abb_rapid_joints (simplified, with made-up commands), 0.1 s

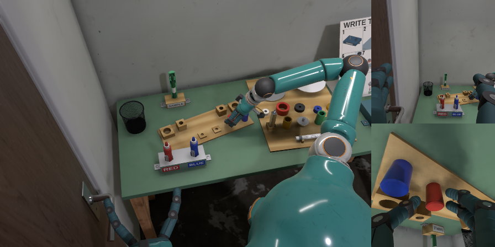R joints 122 105 -99 131 83 -54 -46, 480 -300 41, 45 14 -88, -22 97 4, 40, tips 0 -29 146, 12 28 147, -12 28 147. L joints -15 75 99 134 -55 41 -86, 317 295 428, 77 -63 11, -63 -78 -3, 126, tips 0 75 145, 12 -74 147, -12 -74 147. Torso joints 402. Base. Camera 11 456 1068, 45 -46 -77, -76 -65 -6
T_ROB_R: MoveAbsJ [121.9,105.1,-98.7,131.2,82.8,-54.4,-45.8], v10, fine, tool0;
T_ROB_R: g_MoveTo 39.7;
T_ROB_R: Set_thumb [0.0,-28.9,145.6];
T_ROB_R: Set_index [11.5,27.6,146.7];
T_ROB_R: Set_middle [-11.5,28.2,146.6];
T_ROB_L: MoveAbsJ [-15.2,74.5,99.1,134.1,-54.7,40.9,-85.9], v10, fine, tool0;
T_ROB_L: g_MoveTo 126.1;
T_ROB_L: Set_thumb [0.0,75.1,145.4];
T_ROB_L: Set_index [11.5,-74.1,146.5];
T_ROB_L: Set_middle [-11.5,-74.1,146.5];
Set_torso [402.4];
Set_base [0.0,0.0,0.0];

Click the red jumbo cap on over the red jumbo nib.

T_ROB_R: g_MoveTo 30.8;
T_ROB_R: Set_thumb [0.0,-23.9,145.6];
T_ROB_R: Set_index [11.5,22.6,146.7];
T_ROB_R: Set_middle [-11.5,23.2,146.6];
Set_base [0.0,-0.1,0.0];
